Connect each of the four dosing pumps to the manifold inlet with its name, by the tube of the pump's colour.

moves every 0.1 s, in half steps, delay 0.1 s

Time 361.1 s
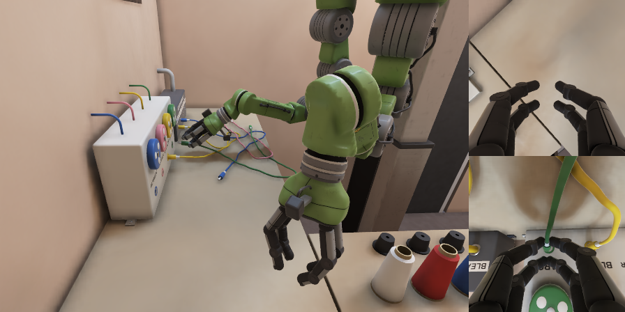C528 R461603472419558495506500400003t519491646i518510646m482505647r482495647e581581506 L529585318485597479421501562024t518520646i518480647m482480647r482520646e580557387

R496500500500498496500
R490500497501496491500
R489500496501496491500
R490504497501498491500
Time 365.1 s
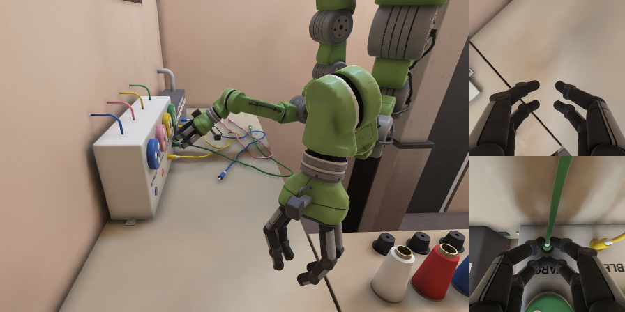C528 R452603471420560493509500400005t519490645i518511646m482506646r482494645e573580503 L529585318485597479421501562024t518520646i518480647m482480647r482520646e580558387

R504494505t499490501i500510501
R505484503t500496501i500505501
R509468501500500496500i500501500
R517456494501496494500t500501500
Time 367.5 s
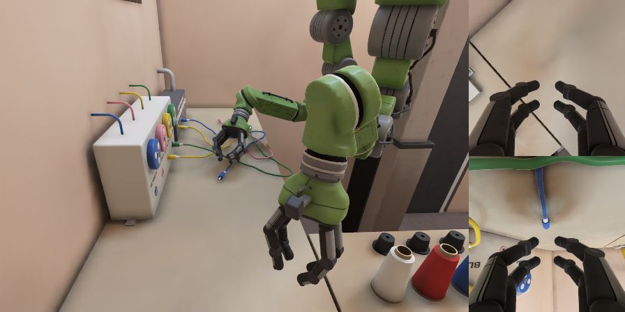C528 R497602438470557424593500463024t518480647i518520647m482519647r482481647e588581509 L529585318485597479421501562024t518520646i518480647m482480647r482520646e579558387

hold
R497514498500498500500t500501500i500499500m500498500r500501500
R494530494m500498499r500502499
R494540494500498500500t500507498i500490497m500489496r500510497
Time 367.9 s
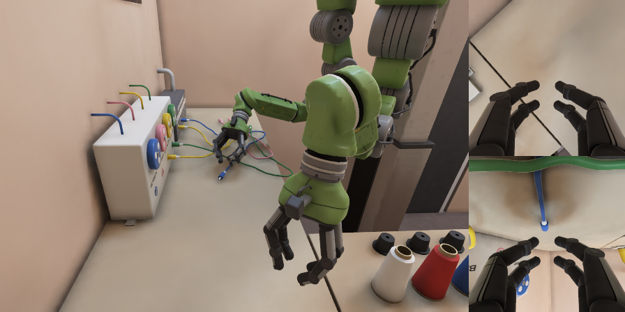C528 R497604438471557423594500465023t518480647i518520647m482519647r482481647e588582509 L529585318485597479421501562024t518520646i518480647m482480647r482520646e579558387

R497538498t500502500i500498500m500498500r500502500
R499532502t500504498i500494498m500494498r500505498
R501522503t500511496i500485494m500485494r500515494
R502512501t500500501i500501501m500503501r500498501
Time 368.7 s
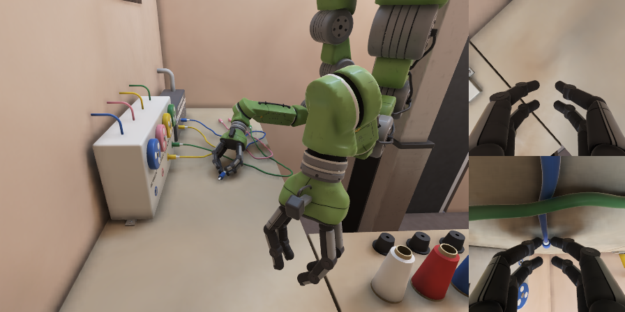C528 R496613437472557423594500465013t518485647i518514646m482515646r482485646e587583508 L529585318485597479421501562024t518520646i518480647m482480647r482520646e579558387

Rt500502500i500500501m500498500r500502500
R502502501t500506499i500496500m500496500r500504500
R500502500t500506500
Rt500505500i500495500m500496500r500504500
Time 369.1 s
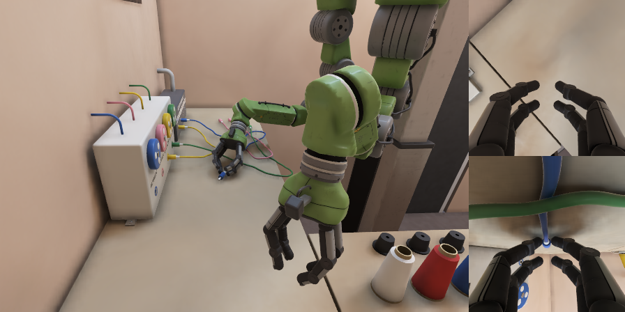C528 R496613437472557423594500465011t518487647i518514647m482514646r482486646e587583508 L529585318485597479421501562024t518520646i518480647m482480647r482520646e579558387

R502504501t500505500i500495500m500495500r500504500
Rt500501500i500498500r500504500
Ri500500499m500495500r500504500
Rt500499499m500495500r500505500
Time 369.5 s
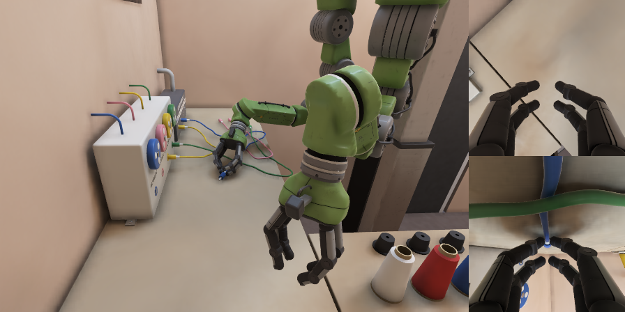C528 R496613437472557423594500465006t518490647i518512647m482510646r482490646e587583508 L529585318485597479421501562024t518520646i518480647m482480647r482520646e579558387

hold
Rt500506498i500492497m500494497r500506497
Rt500514494i500480492m500483490r500517490
Rt500522489i500470484m500473482r500527482
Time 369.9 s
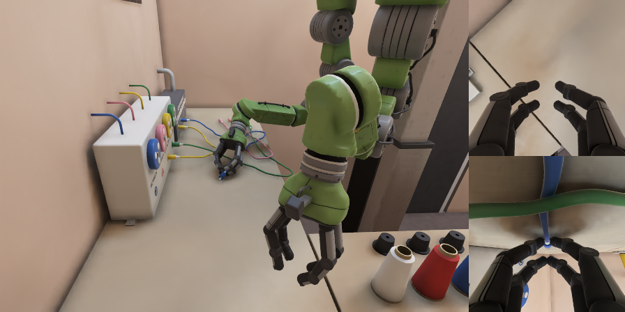C528 R495613436472557423594500465005t518491646i518512646m482506646r482494646e587583508 L529585318485597479421501562024t518520646i518480647m482480647r482520646e579558387

R501500503t500522488i500468482m500472481r500528481
R501494503r500527482
R501484503r500527483
R501470503t500515492i500477488m500480489r500520489
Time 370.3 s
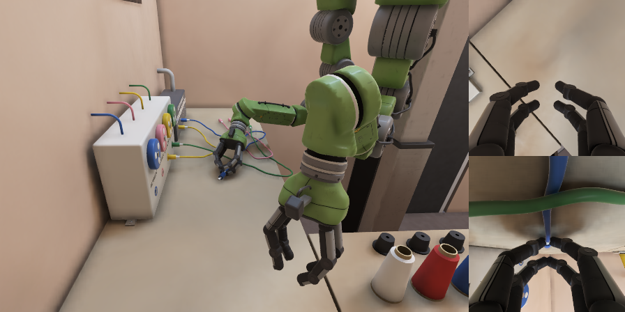C528 R495612437472557423594500465002t518493646i518511646m482505645r482495645e587583508 L528585318485597479421501562024t518520646i518480647m482480647r482520646e579558387

R503464502t500509496i500485494m500489495r500511495
R503458502
R502460501
R502474501m500488494
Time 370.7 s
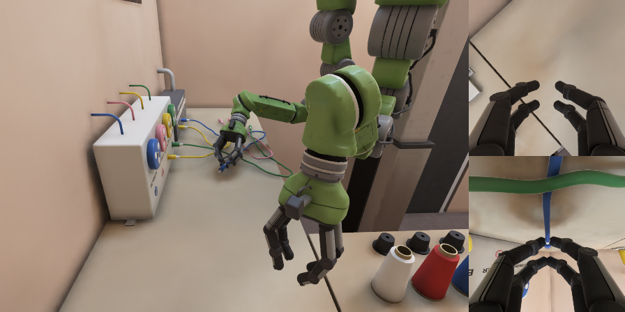C528 R496605437471557423594500465003t518492646i518511646m482505645r482494645e586582508 L529585318485597479421501562024t518520646i518480647m482480647r482520646e579558387

hold
R501498503
hold
R502494501
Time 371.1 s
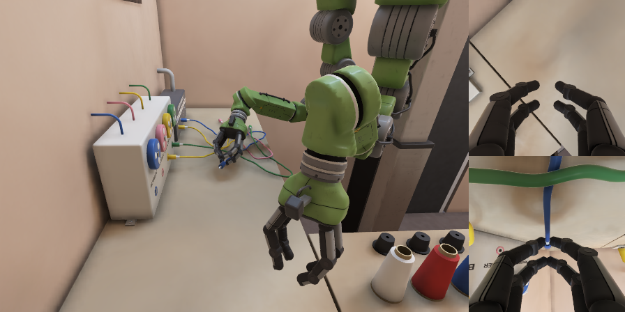C528 R495602437472557423594500465003t518492646i518511646m482505645r482494645e586582508 L528585318485597479421501562024t518520646i518480647m482480647r482520646e579558387

R499474497500502500500
R498456492500506500500
R489460475500518500500
R482474459501528498500
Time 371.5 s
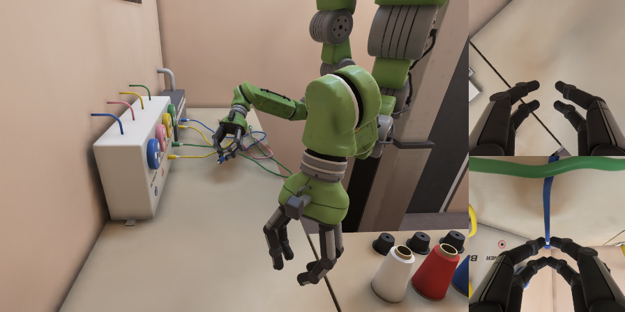C528 R495597435469557424592500462003t518492646i518511646m482505645r482494645e585581508 L529585318485597479421501562024t518520646i518480647m482480647r482520646e579558387

R477484452500534500500
R477494452500536500500t500512494i500482492m500485492r500515492
R477498452500536500500t500514493i500478490m500482490r500518490
R477498452500538500500t500516492i500476488m500479488r500521488
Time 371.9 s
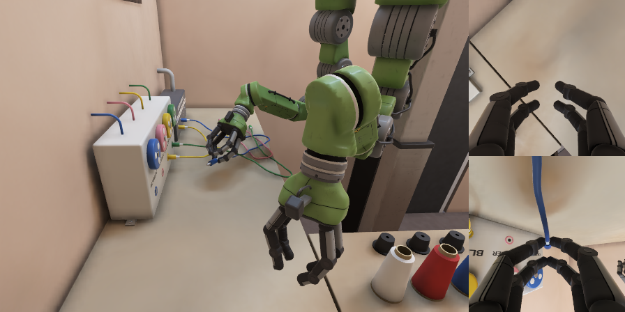C528 R489594425452558435580499440003t518492646i518511646m482505645r482494645e583580505 L529585318485597479421501562024t518520646i518480647m482480647r482520646e579558387

R478500450502538501500t500519490i500473485m500476486r500524486
R478500450502536501500t500521489i500470483m500473484r500526484
R478500450499536502500t500522488i500469482m500472482r500528483
R477498452499536502500
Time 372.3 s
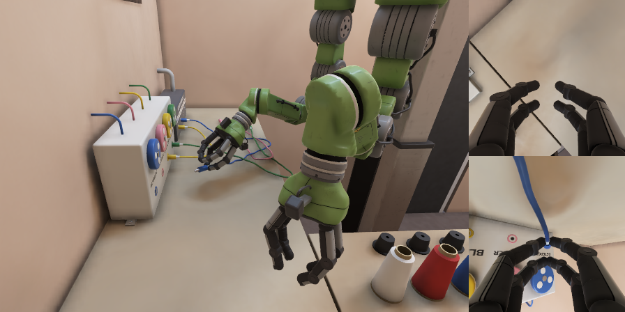C528 R483594414436558451561500421002t518492646i518511646m482505645r482495645e577579498 L529585318485597479421501562024t518520646i518480647m482480647r482520646e579558387

R475498451500536500500
R475498451500536500500
R474502453500538500500
R472506456500536500500
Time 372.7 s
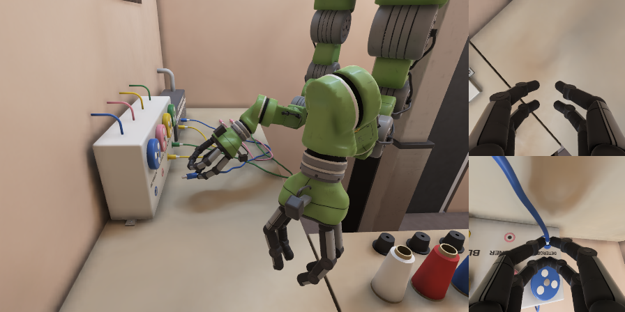C528 R477595403424558470537500407002t518492646i518511646m482505645r482495645e570575485 L529585318485597479421501562024t518520646i518480647m482480647r482520646e580558387

R467516465498534499500
R464528475498532499500
R466532487500528500500
R472530496500520500500
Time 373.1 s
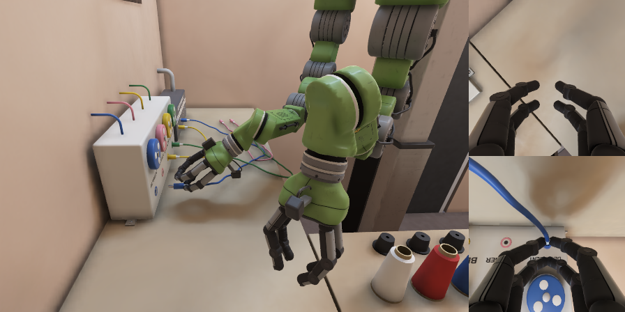C528 R469599396419558489513500401002t518492646i518511646m482505645r482495645e563568469 L529585318485597479421501562024t518520646i518480647m482480647r482520646e580558387

R486520501
R496506502t500519490i500472485m500476486r500524486
Rt500517491i500475487m500478488r500522488
Rt500510495i500484493m500487494r500513494
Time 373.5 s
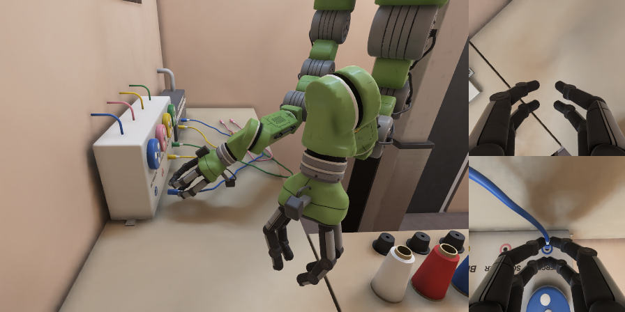C528 R466603396419558495507500400003t518492646i518511646m482505645r482495645e559565464 L528585318485597479421501562024t518520646i518480647m482480647r482520646e580558388

Ri500485493m500488494r500512494
R502498501500502500500r500512494
R498498503
R492496502
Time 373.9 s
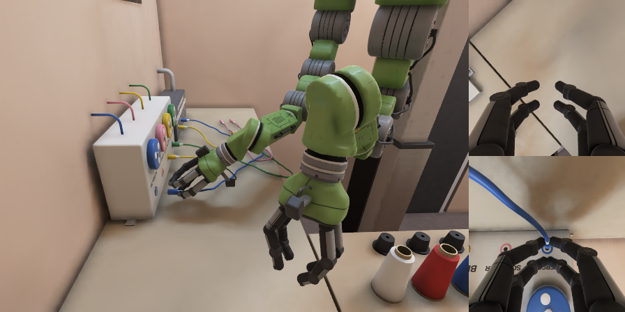C528 R466603396419558495506500400003t518492646i518511646m482505646r482494645e559565464 L529585318485597479421501562024t518520646i518480647m482480647r482520646e580558387

R486496504
R486494504
R486496501
R486498501
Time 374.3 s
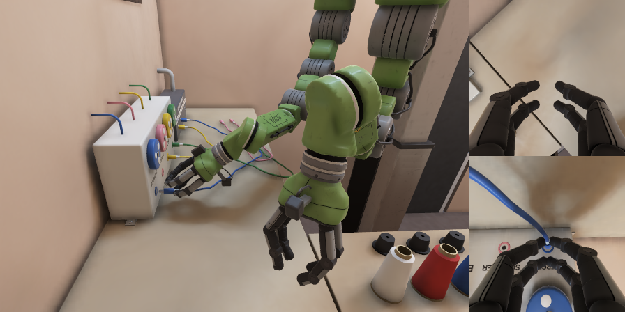C528 R463602396419558495506500400003t518492646i518511646m482505646r482494645e558564463 L528585318485597479421501562024t518520646i518480647m482480647r482520646e580558387

R483498502
R481494501
R487496502
R489494503499500502500t500512494i500482492m500484492r500516492
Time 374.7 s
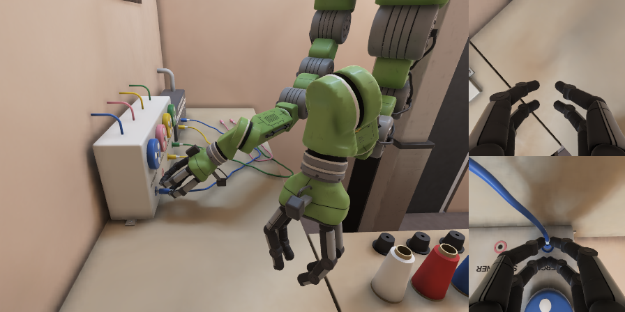C528 R459602396419559495506500400003t518492646i518511646m482505646r482494645e555562462 L529585318485597479421501562024t518520646i518480647m482480647r482520646e580558387

Rt500514493i500478490m500481490r500519490
Rt500517492i500475488m500478488r500521488
R492498502t500519491i500473486m500476486r500524486
R494500503t500522488i500469482m500472482r500528482
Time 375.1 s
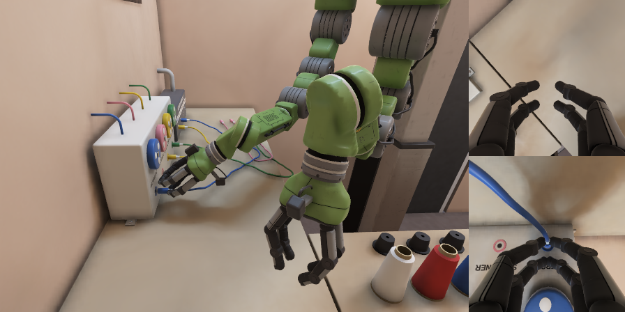C528 R459602396419559495506500400003t518492646i518511646m482505645r482495645e555562462 L529585318485597479421501562024t518520646i518480647m482480647r482520646e580558387

R493498505t500521488
R487496506
R479494504
R473494503
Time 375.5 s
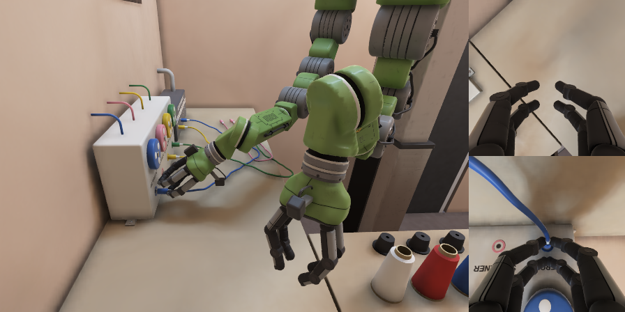C528 R458602396419559495507500400002t519493646i518511646m482505645r482495645e554561462 L529585318485597479421501562024t518520646i518480647m482480647r482520646e580558387

R468496507
R463496508
R458500508
R459502506
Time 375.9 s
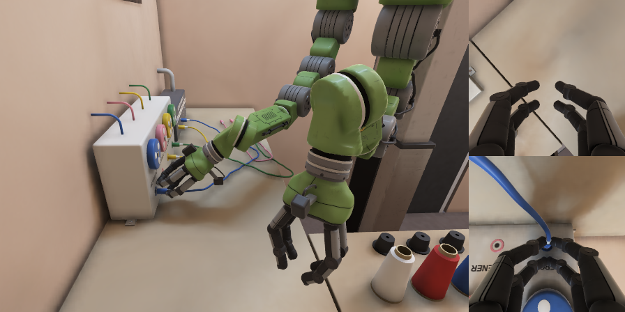C528 R458602395420560494507500400002t520494645i518512645m482505645r482495645e553560461 L530584318484597479421501562024t518520646i518480647m482480647r482520646e580558387

R461502503
R468500503
hold
R476498505
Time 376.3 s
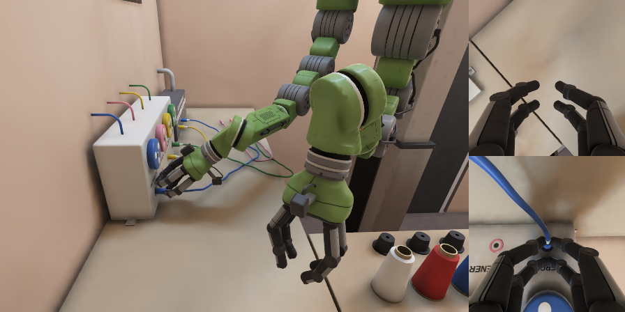C528 R457602396420560494507500400003t520493645i518512645m482505645r482495645e552559460 L530584319484597479421501562024t518520646i518480647m482480647r482520646e579558387

R487498506
R499498506
R506498506
R508498507
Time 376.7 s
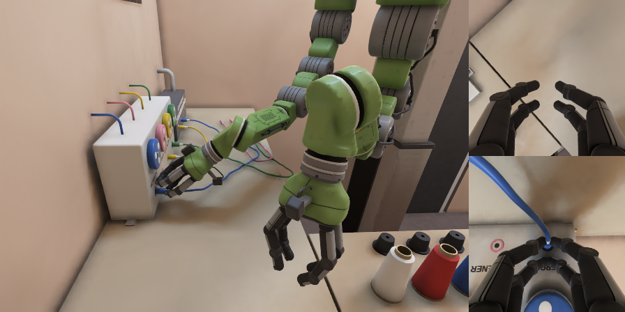C528 R457602396420559494507500400002t519493645i518512646m482505645r482495645e553561461 L528585318485597479421501562024t518520646i518480647m482480647r482520646e579558387

R508498507
hold
hold
hold
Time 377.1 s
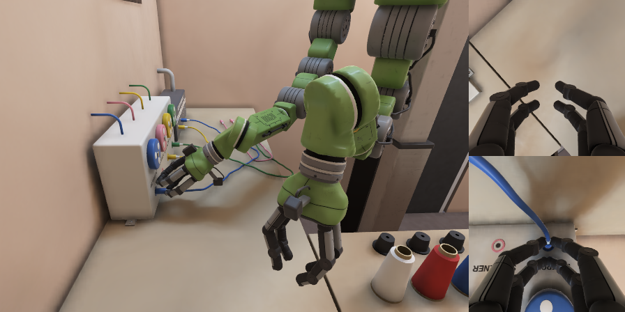C528 R457602396419558495506500400002t519493645i518512646m482505645r482495645e554562462 L528585318485597479421501562024t518520646i518480647m482480647r482520646e579558387

R501500505t500517490i500471484m500476485r500524485
R499500506t500506496i500485493m500491494r500510494
Rt500492500i500501499m500508500r500492500
R501498505t500487501i500508500m500515501r500485501
